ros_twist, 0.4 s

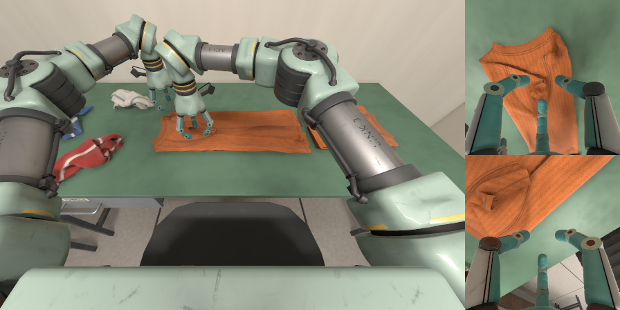R 505 129 930, 0 0 -100, -95 -31 0, 48, tips 0 -32 146, 28 16 147, -28 16 147. L 662 263 933, 10 3 -99, 95 31 11, 48, tips 0 32 147, 27 -16 147, -28 -16 147. Base. Head 0 52. Camera 102 2 1310, 61 0 -79, 0 -100 0

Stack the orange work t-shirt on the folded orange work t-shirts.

right_twist: {linear: {x: -0.001, y: 0.001, z: -0.051}, angular: {x: 0.00, y: 0.00, z: 0.00}}
right_gripper: {position: 0.049}
right_thumb: {thumb_x: 0.000, thumb_y: 0.000, thumb_z: 0.000}
right_index: {index_x: 0.000, index_y: 0.000, index_z: 0.000}
right_middle: {middle_x: 0.000, middle_y: 0.000, middle_z: 0.000}
left_twist: {linear: {x: -0.001, y: 0.000, z: -0.052}, angular: {x: 0.00, y: 0.00, z: 0.00}}
left_gripper: {position: 0.048}
left_thumb: {thumb_x: 0.000, thumb_y: 0.000, thumb_z: 0.000}
left_index: {index_x: 0.000, index_y: 0.000, index_z: 0.000}
left_middle: {middle_x: 0.000, middle_y: 0.000, middle_z: 0.000}
cmd_vel: {linear: {x: 0.000, y: 0.000}, angular: {z: 0.000}}
head: {pan: 0.00, tilt: 0.00}
